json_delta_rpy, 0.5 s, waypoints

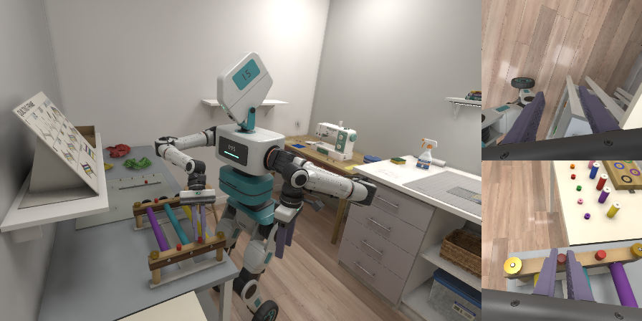R 459 205 143, 31 58 -75, 88 -47 0, 15. L 299 449 175, 0 1 -100, 97 26 0, 60. Base. Camera 864 800 709, -65 -67 -35, -73 68 7

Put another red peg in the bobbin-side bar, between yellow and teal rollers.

{"right": {"position": {"x": -0.1, "y": -0.9, "z": -18.9}, "rotation": {"roll": -1.0, "pitch": 0.7, "yaw": -0.1}, "grip": 0.06}, "left": {"position": {"x": 0.9, "y": 0.7, "z": -0.9}, "rotation": {"roll": -0.1, "pitch": 0.1, "yaw": 0.0}}, "base": {"forward": 0.0, "left": 0.1, "turn_left": 0.0}}
